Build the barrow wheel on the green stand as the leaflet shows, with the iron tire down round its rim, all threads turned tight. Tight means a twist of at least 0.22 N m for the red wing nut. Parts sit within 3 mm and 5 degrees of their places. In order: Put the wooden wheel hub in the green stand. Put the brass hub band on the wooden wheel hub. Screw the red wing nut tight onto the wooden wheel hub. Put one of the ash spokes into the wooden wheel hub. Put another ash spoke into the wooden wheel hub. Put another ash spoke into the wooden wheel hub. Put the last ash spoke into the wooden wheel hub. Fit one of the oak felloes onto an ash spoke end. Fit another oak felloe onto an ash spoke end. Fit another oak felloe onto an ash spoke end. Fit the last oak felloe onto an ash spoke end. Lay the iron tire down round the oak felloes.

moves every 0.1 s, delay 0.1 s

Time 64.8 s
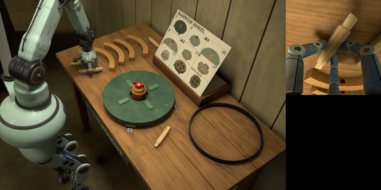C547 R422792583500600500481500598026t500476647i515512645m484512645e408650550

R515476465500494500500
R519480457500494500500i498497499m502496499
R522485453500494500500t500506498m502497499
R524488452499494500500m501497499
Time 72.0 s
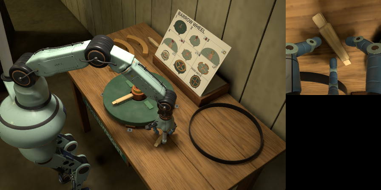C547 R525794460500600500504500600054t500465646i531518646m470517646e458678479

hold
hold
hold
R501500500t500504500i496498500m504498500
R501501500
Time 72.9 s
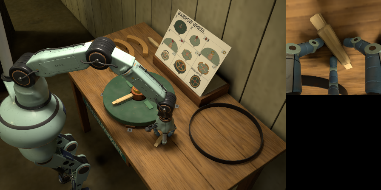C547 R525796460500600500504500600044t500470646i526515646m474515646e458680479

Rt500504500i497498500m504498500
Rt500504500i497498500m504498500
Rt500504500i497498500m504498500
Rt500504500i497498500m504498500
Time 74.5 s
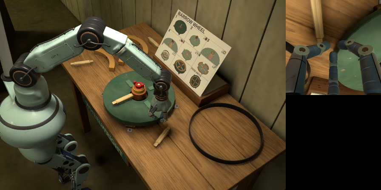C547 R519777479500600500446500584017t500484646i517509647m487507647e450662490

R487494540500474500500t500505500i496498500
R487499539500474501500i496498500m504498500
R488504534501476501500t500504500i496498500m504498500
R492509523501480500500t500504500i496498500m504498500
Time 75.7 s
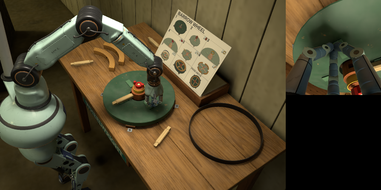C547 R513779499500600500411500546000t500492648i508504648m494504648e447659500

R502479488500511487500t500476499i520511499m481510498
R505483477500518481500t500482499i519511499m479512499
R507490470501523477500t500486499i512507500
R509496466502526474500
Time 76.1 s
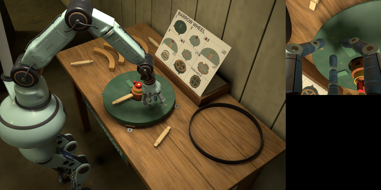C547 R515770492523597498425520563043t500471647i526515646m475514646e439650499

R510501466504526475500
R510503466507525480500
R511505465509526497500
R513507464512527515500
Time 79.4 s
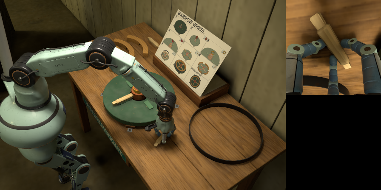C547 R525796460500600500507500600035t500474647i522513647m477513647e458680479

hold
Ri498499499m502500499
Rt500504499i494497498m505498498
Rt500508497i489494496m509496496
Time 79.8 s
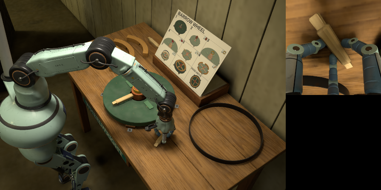C547 R525796460500600500507500600033t500474647i523513647m481510647e458680479

Rt500509497i487493495m512494495
R500498500
R500491500m509498496
R500484500m506501498
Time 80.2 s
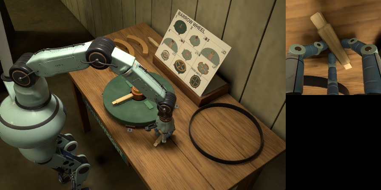C547 R525796460500600500507500600024t500480645i522512647m485504644e458680479

R499481500i488492495m505503499
R499482500
R500489500m506504499
Ri488491494
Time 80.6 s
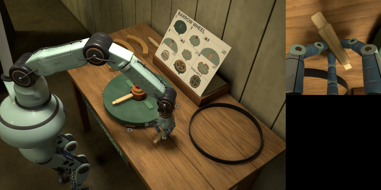C547 R525789460500600500507500600023t500481645i522513647m486504644e456675479

hold
hold
R500489500500497500500m506504498
R500479502500494500500
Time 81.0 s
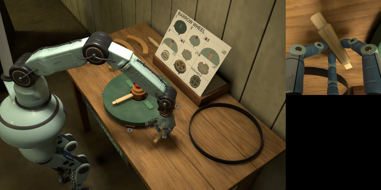C547 R525788460500600500507500600023t500481645i522512647m486504644e456675480

R497477509500489501500
R494480518500484501500
R492484524500480501500i487493495m506500498
R491488528501477501500
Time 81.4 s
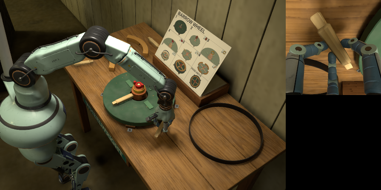C547 R524779464500600500491500600023t500481645i522512647m486505644e453668482

R491492530501476501500
R491495530500476501500
R490497530500477501500
R490497530501477501500m506502498
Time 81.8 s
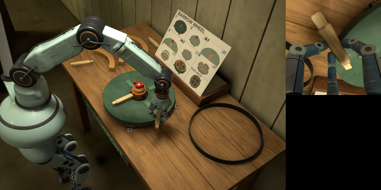C547 R520775477498600500456499590023t500481645i522513647m486504644e450663489

R490499530501476501500
R491501530500476501500
R491504530500476501500i488492495m507502498
R491507528501477501500
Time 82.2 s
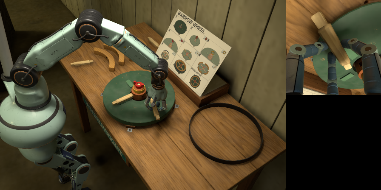C547 R515774490497600500427498568023t500481645i522513647m486504644e448659496

R493511519501482501500
R497513510500488500500
R499509504500494500500i488492494
R500503501500498500500
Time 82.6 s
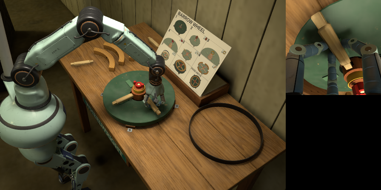C547 R513779500496600499410497544023t500481645i522513647m486504644e448661501

hold
hold
R498505501
R496509503m507503498
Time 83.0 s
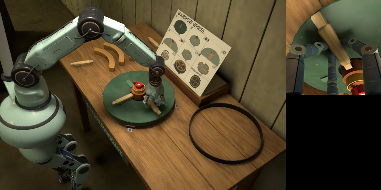C547 R513780500496600499410497544023t500481645i522512647m486504644e449661501

R496508505
R496505506
R496503506
R496502506
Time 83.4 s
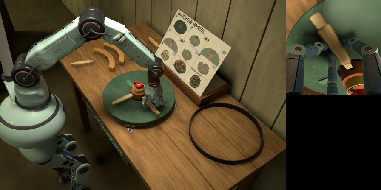C547 R511783501496600499410497544023t500481645i522512647m487504644e449662502

R495502507i487494495m505501498
R494502508
R493502509
R494501509
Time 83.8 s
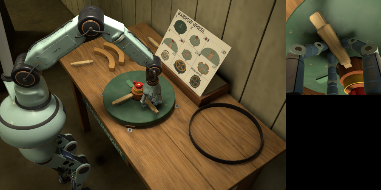C547 R509783504496600499410497544023t500481645i523512646m487503643e448661503

R496501506
hold
hold
Rt500502499i490495497m504501499
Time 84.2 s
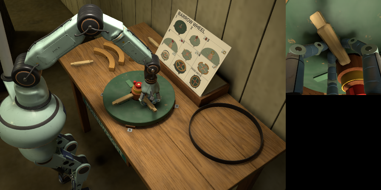C547 R508783507496600499410497544023t500480645i523512647m487503643e447660505

Rt500501500i497498499m501500500
Rt500499500i501501500m499501500
Rt500497500i503502500m497502500
Rt500495500i504503500m495503500
R500501500t500491501i505504500m489510502
Ri502502500m490510503
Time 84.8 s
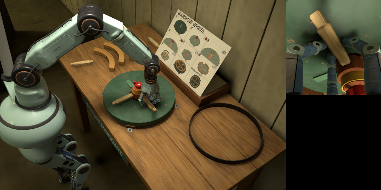C547 R507783507496600499410497544031t500477645i526514647m483504643e447660505

Rt500495501i500501500
Rm496505502
hold
hold
R500489500500500498500t500495500i503502500m495503500
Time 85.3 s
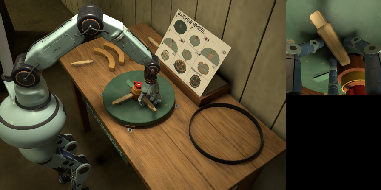C547 R508783507496600499410497544044t500470646i527516647m474514646e447660505

R500476500500500497500
R499464500501500495500
R498456500501501493500
R497449501501503489500
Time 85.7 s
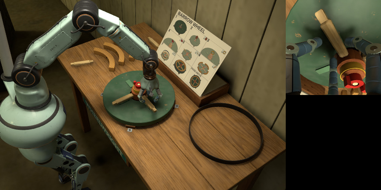C547 R508771507503600500410503544053t500466646i530517647m470517646e438649504

R493449505501506484500
R478464519504509481500
R463484533507510479500
R456496540511510480500
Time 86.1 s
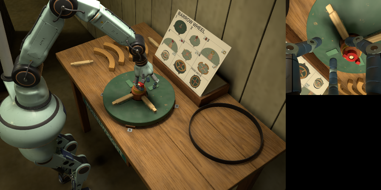C547 R504754511524597502417520552054t500465646i530518647m469517646e422637504

R455499539513509482500
R458501536514507487500
R460502536515505492500
R460503540514505499500
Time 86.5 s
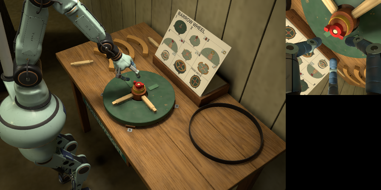C547 R485753528550585513432530567054t500465646i530518647m469517646e405628507

R458504542513504505500
R457505542511504510500
R457505543508504514500
R456506543507504515500
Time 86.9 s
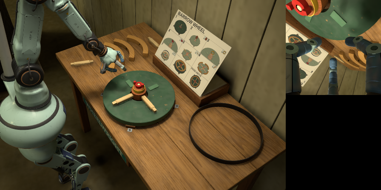C547 R468754545549584525437514576054t500465646i530518647m469517646e398626509

R456506543507503514500
R456507543507503512500
R455508543508503511500
R453509544507503511500
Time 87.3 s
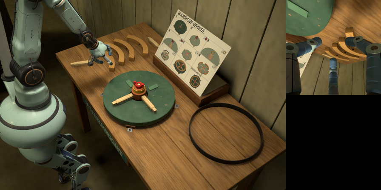C547 R447758565532589533442491581054t500465646i530518647m469517646e396627514

R454510543506503512500
R454512543502504514500
R453513544498504515500
R454515543495505514500
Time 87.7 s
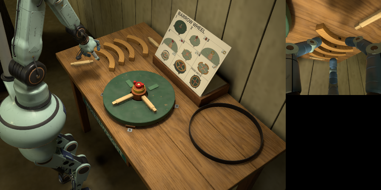C547 R430762580521591537449478583054t500465646i530518647m469517646e396629521

R454519543492506513500
R459522537488508511500
R467525530484510510500
R478524521482511508500
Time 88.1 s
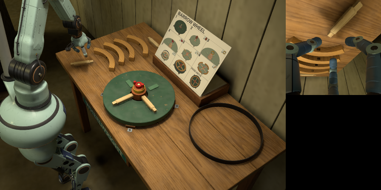C547 R411770597506597524462480590054t500465646i530518647m469517646e395635537

R489522513483511505500
R496515506489507502500
hold
hold
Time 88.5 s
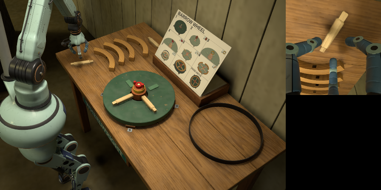C547 R405779603500600500478500597054t500465646i530518647m469517646e395646552

R500500499500500500500
R500500500
R500504501
R501516501
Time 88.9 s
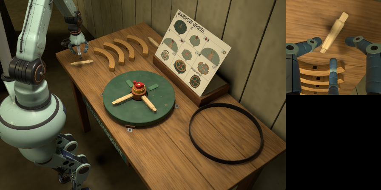C547 R405779603500600500478500598054t500465646i530518647m469517646e395646552

R502527501500501500500
R502528501
R501524501
R500521500
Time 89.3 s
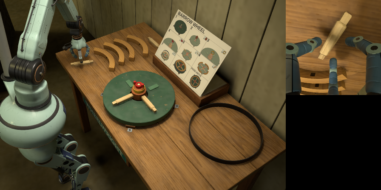C547 R405790603500600500479500598054t500465646i530518647m469517646e397654560

R500518500
R500510500
hold
R500500500
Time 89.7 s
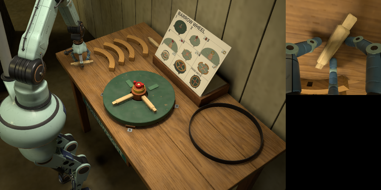C547 R405796603500600500479500598054t500465646i530518647m469517646e398657562

hold
Rt500504500i495497500m504498500
hold
Rm504498500
Rt500504501i495497500m504498501
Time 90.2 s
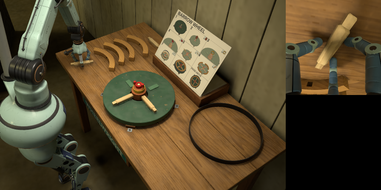C547 R405796603500600500479500598048t500468646i527516647m472516646e398657562

Rt500504501i495497500m504498501
Rt500504500m504498500
Rt500506500i495497500m505497500
Rt500506500i495497500m506497500
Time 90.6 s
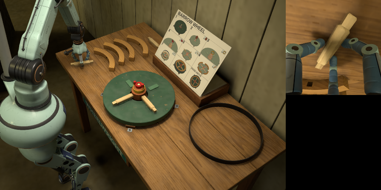C547 R405796603500600500479500598038t500473647i522513647m476514647e398657562

Rt500502500i495497500m505497500
Rt500499499i500500499m506496499
Rt500499499m506496499
Rm506496499
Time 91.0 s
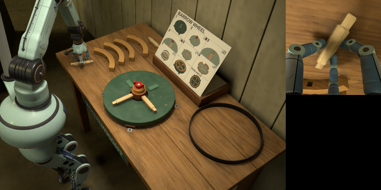C547 R405796603500600500479500598031t500474647i519512647m481512647e398657562

Ri499499500m501499500
Rt500506498i495496498m503497497
Rt500509497i491494497m507494496
Rt500511496i490493495m509493494
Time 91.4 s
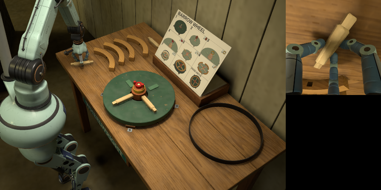C547 R405796603500600500479500598029t500473647i518511646m484510647e398657562

Ri493494497m508493496
Rt500511496m504493497
Rt500510497i500495499m501493499
Ri496495498m504494497
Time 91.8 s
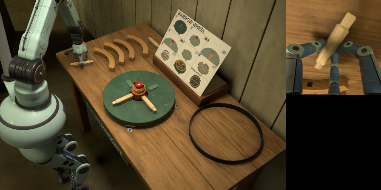C547 R405796603500600500479500598020t500474646i511509644m490509644e398657562

hold
R500497500500501500500
R500488500500502500500
R503479497500505500500
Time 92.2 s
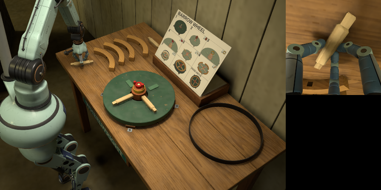C547 R405796603500600500479500598020t500474647i511509644m490509644e398657562

R512474491500510500500
R523474485500514500500
R531478479500516500500
R536482475500516500500
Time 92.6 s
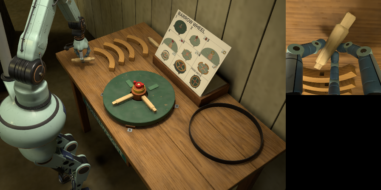C547 R412784598500600501496499600019t500474647i510509644m491509644e401647551

R537486474499516500500
R538489473499516500500t500510496i498495498
R539492473499516500500
R539493474500516500500
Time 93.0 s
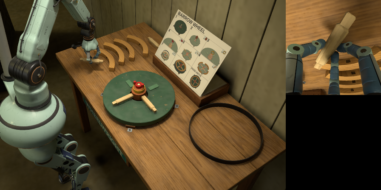C547 R427779588500600500518500598019t500474647i510509644m491509644e406644544

R540493473500516499500
R539494473499516499500
R539496473499516500500i498494498m503493498
R539497473500516500500
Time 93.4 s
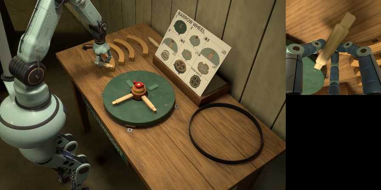C547 R444776576500600500542500591019t500474647i510509644m491509644e413642536

R540497472500516499500
R540498472499516499500
R539500473499516500500
R539501474500516500500
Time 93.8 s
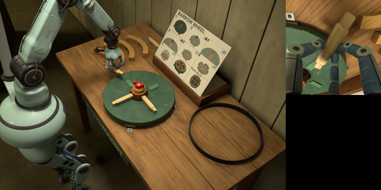C547 R464775562500600500565500576019t500474647i511509644m491509644e422644529

R536503475500517499500
R530506479499515499500
R519510487499511499500
R509512494500508499500
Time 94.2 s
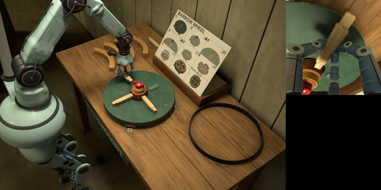C547 R477776552500600500580500560019t500474647i511509644m491509644e428647526

R503508498500504500500m502492497
hold
hold
R502503499
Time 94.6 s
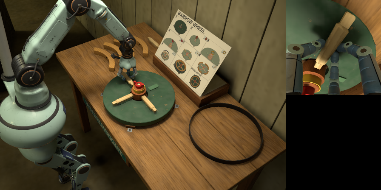C547 R479780551500600500584500554019t500474647i511509644m491509644e431649526

R505508498
R506508496500501500500
R505505495
R504503495
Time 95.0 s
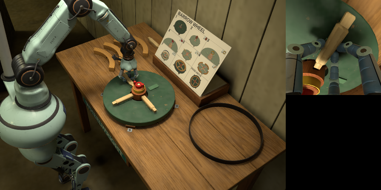C547 R481782550500600500584500554019t500474647i511509644m491509644e433651526

R504502495i497496497m504495497
R505502493
R505502491
R506501490
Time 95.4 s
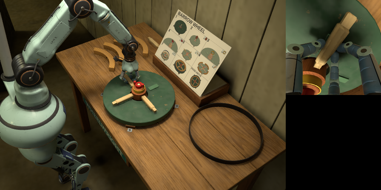C547 R483783547500600500584500554019t500474647i510510643m491509644e434652525

R506501491i498494499m502494498
hold
R501501498
hold
